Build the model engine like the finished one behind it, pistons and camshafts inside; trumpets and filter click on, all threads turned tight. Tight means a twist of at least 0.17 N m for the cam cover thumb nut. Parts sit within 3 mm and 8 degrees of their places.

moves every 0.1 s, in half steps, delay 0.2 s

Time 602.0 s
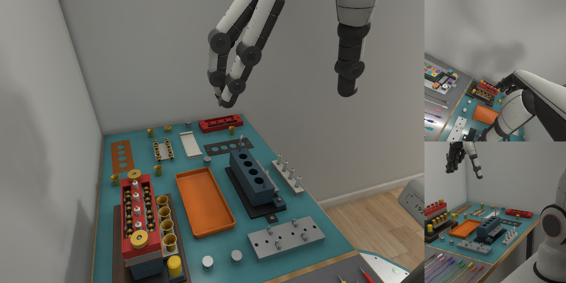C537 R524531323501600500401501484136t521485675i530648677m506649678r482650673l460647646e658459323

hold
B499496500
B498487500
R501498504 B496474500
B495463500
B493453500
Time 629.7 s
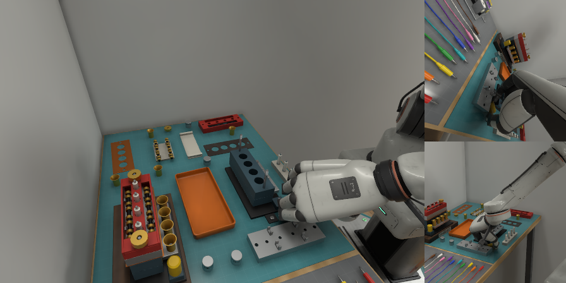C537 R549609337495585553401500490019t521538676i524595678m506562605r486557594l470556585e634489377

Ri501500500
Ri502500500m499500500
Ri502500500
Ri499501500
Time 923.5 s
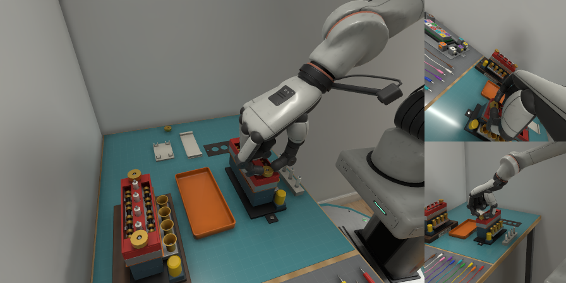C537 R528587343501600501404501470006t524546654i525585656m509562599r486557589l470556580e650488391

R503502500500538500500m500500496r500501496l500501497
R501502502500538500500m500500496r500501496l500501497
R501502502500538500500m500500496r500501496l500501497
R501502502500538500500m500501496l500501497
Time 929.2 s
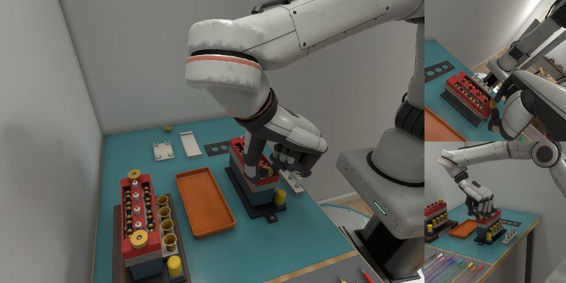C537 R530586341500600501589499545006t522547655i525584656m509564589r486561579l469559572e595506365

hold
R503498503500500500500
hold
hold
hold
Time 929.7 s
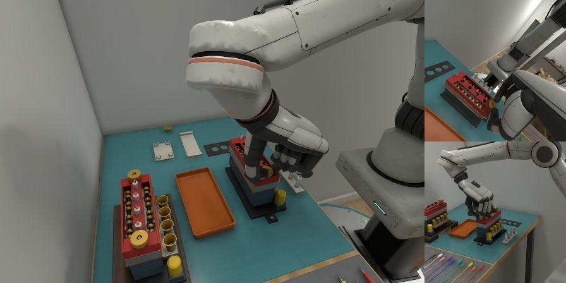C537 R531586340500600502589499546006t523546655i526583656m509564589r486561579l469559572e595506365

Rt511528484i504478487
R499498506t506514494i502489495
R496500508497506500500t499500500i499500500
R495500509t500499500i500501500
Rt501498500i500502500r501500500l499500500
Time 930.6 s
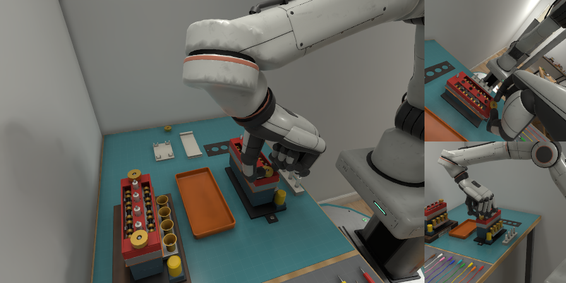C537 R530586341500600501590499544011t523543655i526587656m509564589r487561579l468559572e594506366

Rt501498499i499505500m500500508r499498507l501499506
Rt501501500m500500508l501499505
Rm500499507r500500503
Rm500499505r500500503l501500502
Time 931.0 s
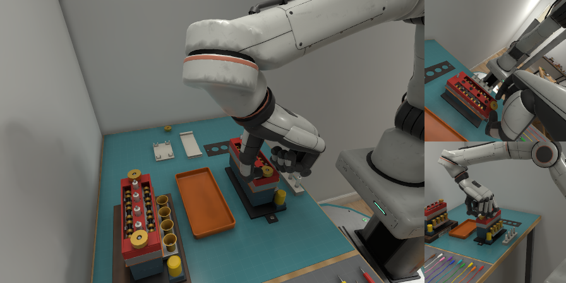C537 R530586341500600501590499544019t524539654i524594656m509563600r486558587l469556579e594506366

R501496502r500500503l501500503
R501494502m500500502r500500503
R501494502r500500503l500500503
Rr500500503
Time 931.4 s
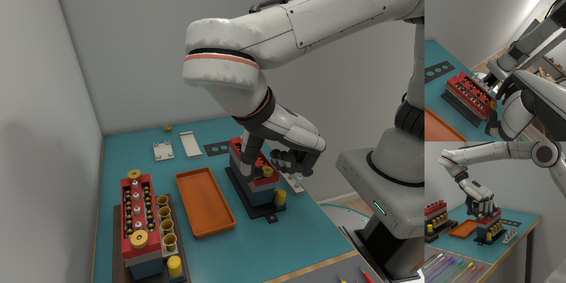C537 R530586341500600501590499544018t524539655i524595656m509562605r486557591l470555582e594506366

Rl500500502
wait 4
R501498504
hold
hold
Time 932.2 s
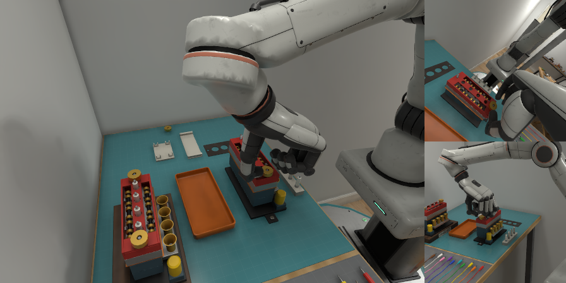C537 R530585341500600501590499544018t524539655i524595656m509562606r486557594l470555585e594506366

R501496504t500499500i500501501
R491478515501500502500t500498500i500502501
R477462532501498502500i500502500
R454472558504494502500
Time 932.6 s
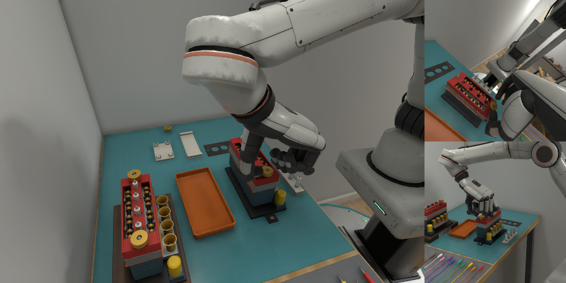C537 R529585342500600501590499544019t524539655i524595657m509562606r486557594l470555585e594506366

R433492583508492504500
R422506595509490505500
R424512596511486507500
R425516595512486508500
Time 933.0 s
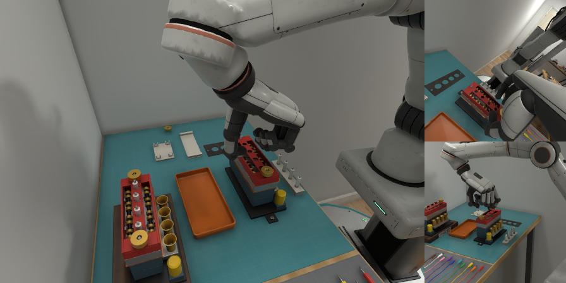C537 R518580356498600504588500548021t524537655i524597656m509562606r486557594l470555585e588510369

R425518592512486508500
R424520593513484510500
R422522595514482511500
R424524593513482513500
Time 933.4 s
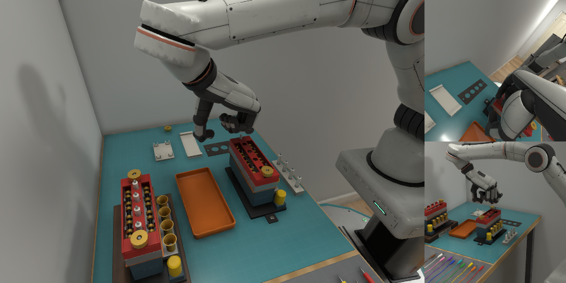C537 R501584377493599511582499557021t524537655i524597656m509562606r486557594l470555585e580516373

R425528592512484511500
R427530591512486511500
R429534590510486512500
R429538590510486512500
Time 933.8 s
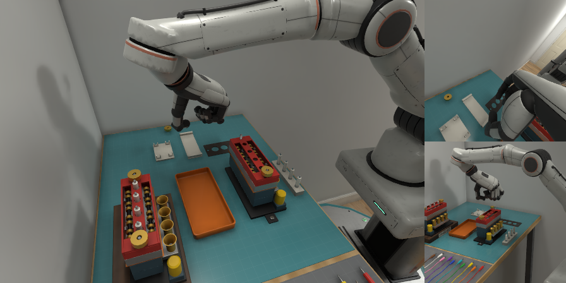C537 R484590397486597518575499566021t524537655i524597656m509562606r486557594l470555585e573523378

R433540583509488511500
R443542570506490508500
R455542555505492506500
R468542539
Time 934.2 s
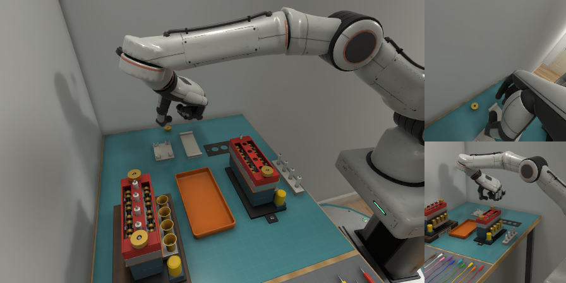C537 R469599416478595522569499573021t524537655i524597656m509562606r486557594l470555585e566533383

R481536524
R492522512
hold
R502500499500500503500
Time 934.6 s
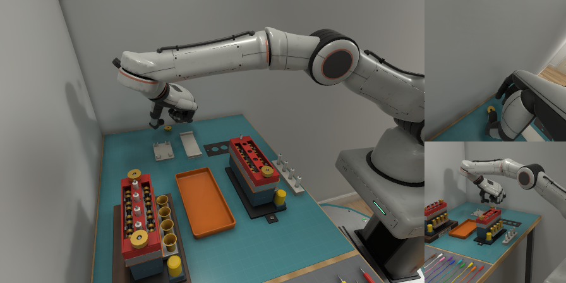C537 R462607424476594523567499574021t524537655i524597656m509562606r486557594l470555585e562539385

R502500499
hold
hold
hold
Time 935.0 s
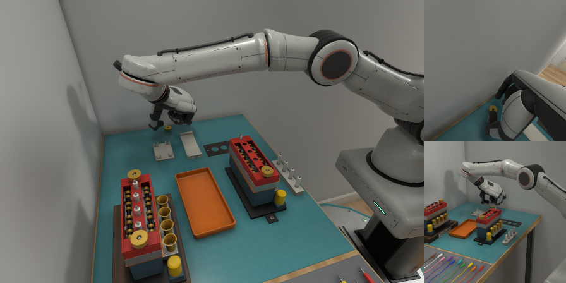C537 R462608423475594523567500574021t524537655i524597656m509562606r486557594l470555585e562539385

hold
R502498499
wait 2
R503498500
hold
R503508500
R503526500
R503534500
R504530499
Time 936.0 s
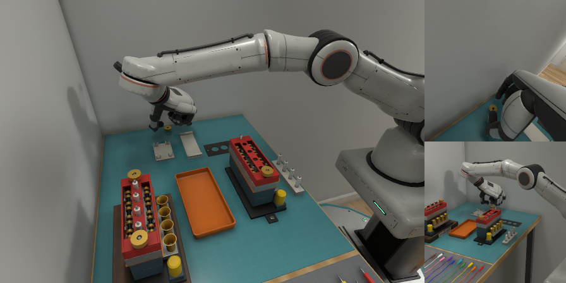C537 R462610423475594523567500574021t524537655i524597656m509562606r486557594l470555585e562539385

R504518499
R503506500
hold
hold
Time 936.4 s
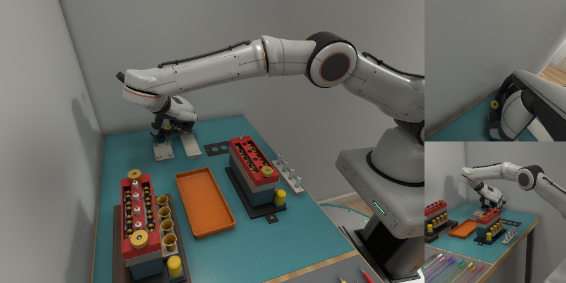C537 R462615423475594523567499574021t524537655i524597656m509562606r486557594l470555585e562540385

hold
Rt500506500i500495500
hold
Ri500495500
Ri500495500
Ri501495500
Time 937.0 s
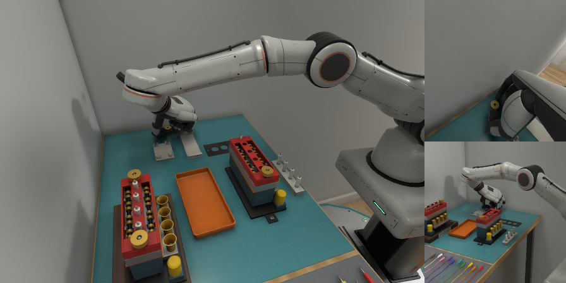C537 R462615423475594523567500574013t524543655i524592657m509562606r486557594l470555585e562540385

Rt500501500i501495500
Rt500503500i501495500
Rt500504500i500499500
Rt500501499i500498499m500500499r500500499l500500499
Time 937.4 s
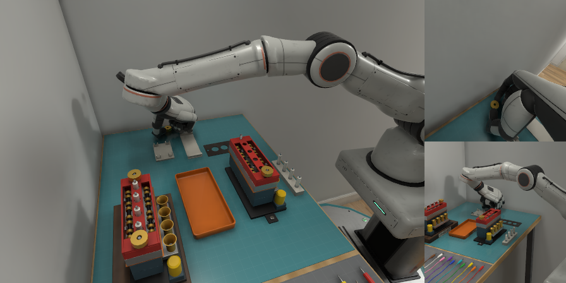C537 R462615423475594523567500574009t524544655i525587657m509562606r486557594l470555585e562540385

Rt501504497i501495497m500500496r500500496l501501497
Rt501506496i501492496m500499495l501501496
Rt501506497m500500495r500500496l501501496
Rt501507498i501493497m500500495r500500496l501501496
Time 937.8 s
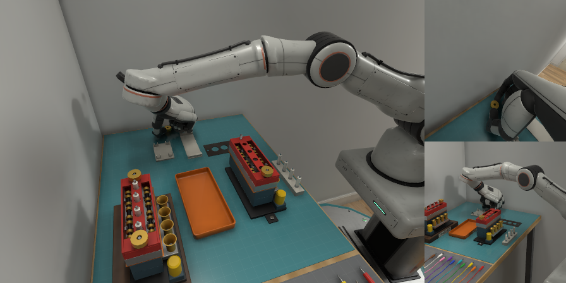C537 R462615423475594523567500574008t525545654i525586656m509562602r486558591l470556582e562540385

Rm500500496r500500496
Rm500500496r500501496l500501497
Rm500500496r500501496l500501497
Rm500500496r500501496l500501497
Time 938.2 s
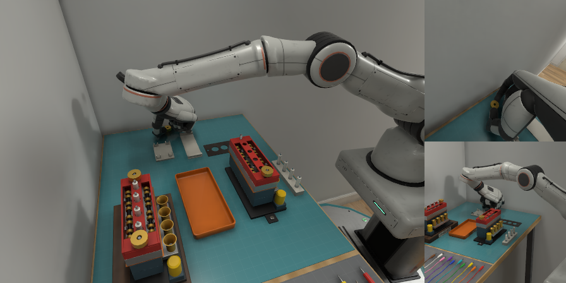C537 R462615423475594523567500574007t525545654i525586656m509562596r486558586l470557577e562540385

R506484498500498500500m500500496r499501496l500501497
R511460494500494500500
R520442484500486500500m500501497r499502497l500501498
R535444474500476500500
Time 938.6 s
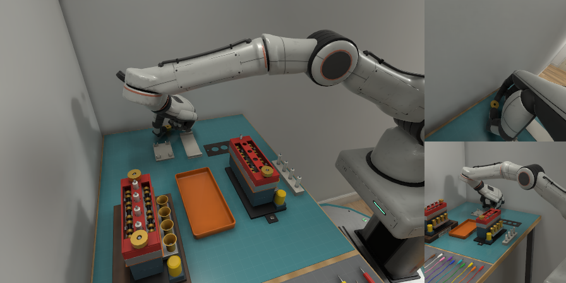C537 R463612423474594523565499576007t525545654i525586656m509562591r486559581l469559574e564536385

R545450466500470500500
R549452462500466500500
R554454461500462500500
R558458457499456498500
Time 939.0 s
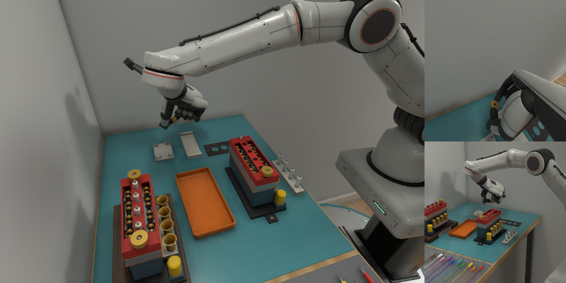C537 R471600415470594516547500588008t525545654i525586656m509563589r485560580l469559572e579515383

R563460454499452498500
R566462451502448499500
R569464449502444499500
R572466449499442498500
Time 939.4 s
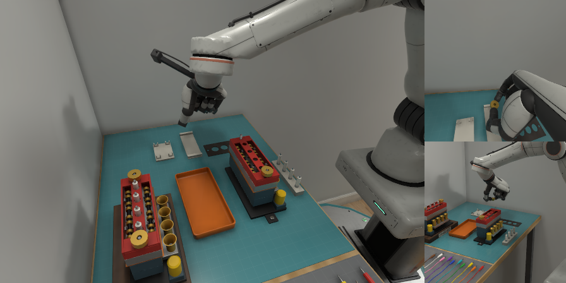C537 R484592404466594504511499599008t525545654i525586656m509563589r485560580l469559572e603497383

R575466444499438498500
R578466441499438498500
R583468437499442498500
R577474439499452498500
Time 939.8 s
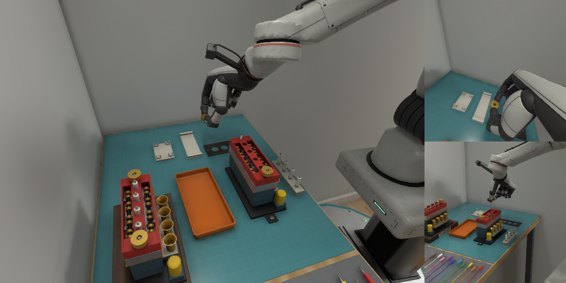C537 R500585391468594489465499594008t525545654i525586656m509563589r485560580l469559572e632489387

R567484446499462498500
R556496454499474498500
R540508467
R523510481497498497500
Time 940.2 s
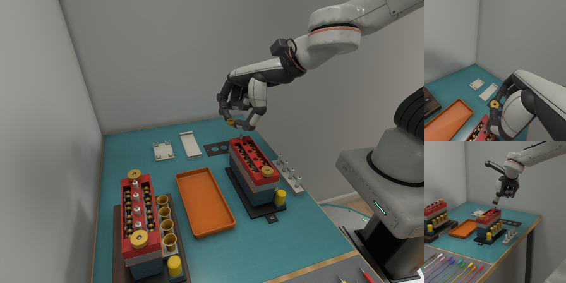C537 R515581378472594480439498579008t525545654i525586656m509563589r485560580l469559572e652489391

R509506492
hold
hold
hold
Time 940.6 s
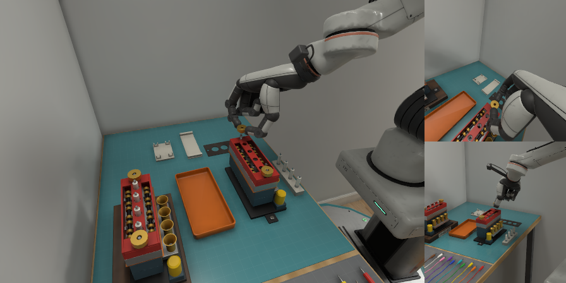C537 R519583375473594479438500579008t525545654i525586656m509563589r485560580l469559572e654489392

hold
hold
R498500501
hold
hold
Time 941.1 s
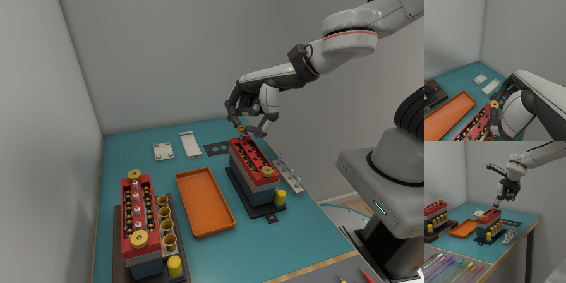C537 R518583375474594479438500579008t525545654i525586656m509563589r485560580l469559572e653489392

hold
R501500502498500501500
R503500500498500504500
R504502499498500504500
R503506500
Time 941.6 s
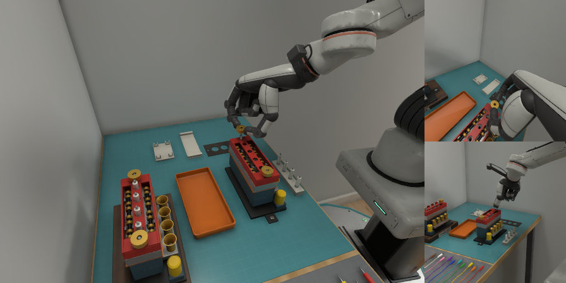C537 R518583375472594478438500579008t525545654i525586656m509563589r485560580l469559572e654489392

R500510500
R500510500
R501510502
R501510502
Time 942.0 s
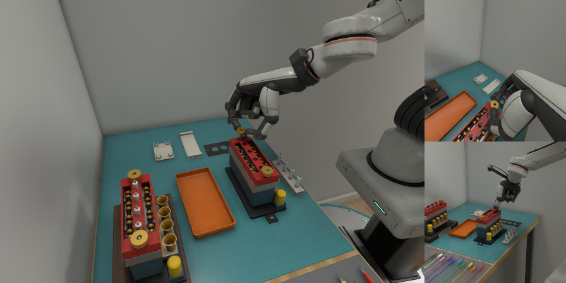C537 R518585375472593478438500579008t525545654i525586656m509563589r485560580l469559572e654489392

R500508500
R500504500
Rt499507497m500501500r500501499
hold
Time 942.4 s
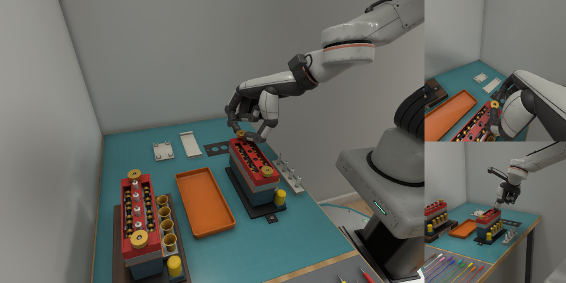C537 R519587375472593478438500579008t525545654i525586656m509563589r485560580l469559572e653489391

hold
hold
hold
hold
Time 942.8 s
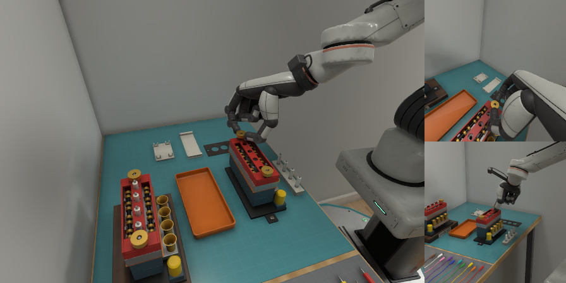C537 R519587375472593478438500579009t524545654i525586656m509564589r486561579l469559572e653489391

hold
Rt501504498i501495498
Rt500501500i500499500
Rt500499500i500501500
Rt500499500i500501500
Rt500498500i500502500
Rt500497500
Rt500495500i499506499m500499504r500499502l500499502
Rm500498509r501495505l501496504
Rm500498510r500497508l500498506
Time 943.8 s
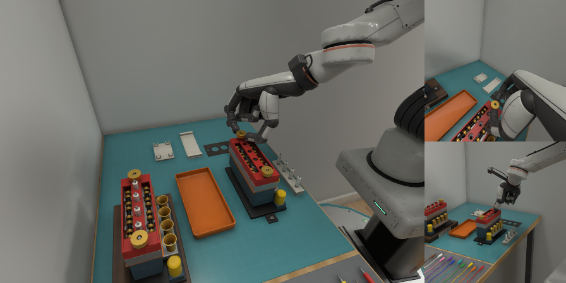C537 R519587375472593478438500579014t523541654i525590656m509563590r486560580l469559573e653489391

Rt501500500i500501500m500500509r500499505l501499504
Ri500500501m500500507r500500503l500501505
Rr500500503l500501504
R503498503503500495500
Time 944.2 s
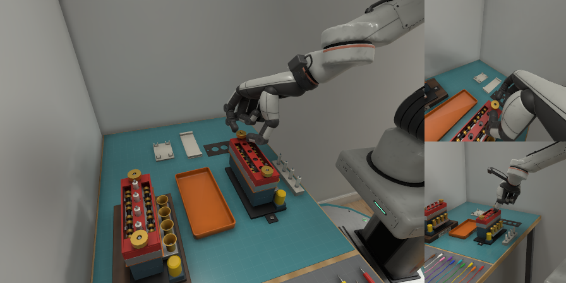C537 R519587375472593478438500579017t524539654i524594656m509562603r486557587l469557579e653489391

R505498506515500480500m499500501r500500503l501500502
R509498508526500468500r500500503
R512500508531500462500r500500503l501499501
R507500512526500466500r500500503l500499501
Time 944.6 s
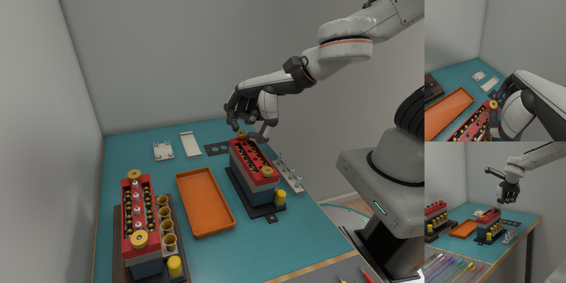C537 R520587377484598488438500579017t524540654i524594657m509561605r486557591l469557583e647488390

R492500522514500479500l500499501
R478502523
R476500499502500499500l501499501
R475498476
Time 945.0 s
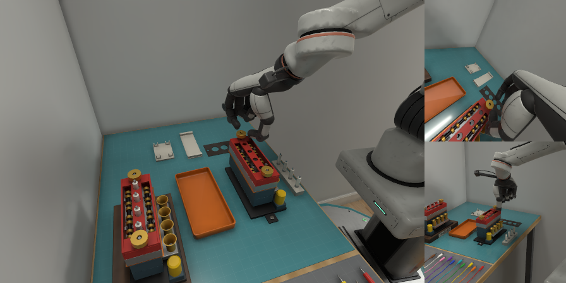C537 R520587381501600500439501579018t524538654i524594657m508561605r486557594l469556584e637488387

R466498474t504503500
R467500475
R500500462t505508499
R536500455t503507499
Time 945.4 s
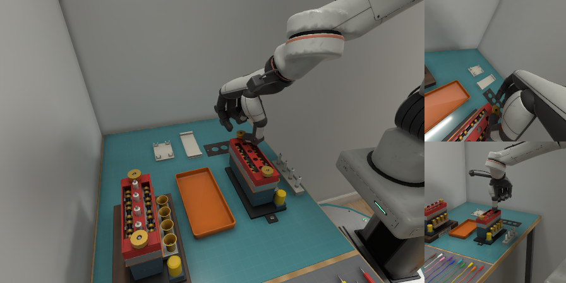C537 R514587376501600501438500579021t524536655i524594657m508561605r486557594l470555585e631489384

R541498487t500501500
R531498522
R537500529t498498500
R534500526i500495498
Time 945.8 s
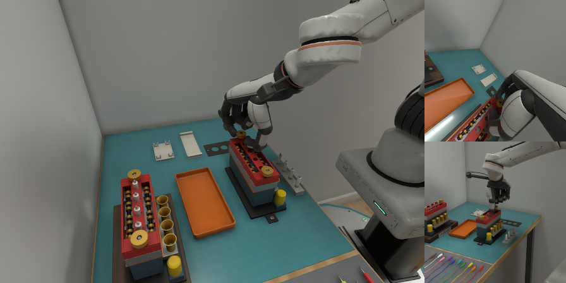C537 R520587373500600501438499579018t525541655i524597658m508561605r486557594l470555585e635488386

R499498540
R466498546
R463500518i500500501
R470500483
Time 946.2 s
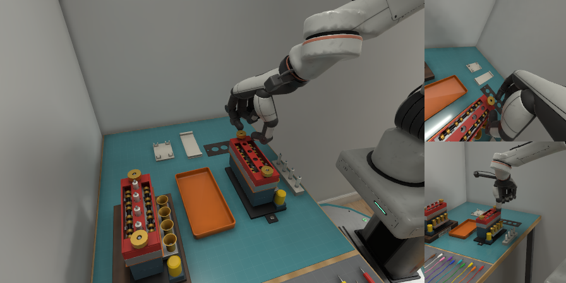C537 R520587380501600500438500579017t524539655i524594656m508561605r486557594l470555585e638488387

R466498474
R467500475t506505499i500500499
R501500460t506508498
R536498455t503508498
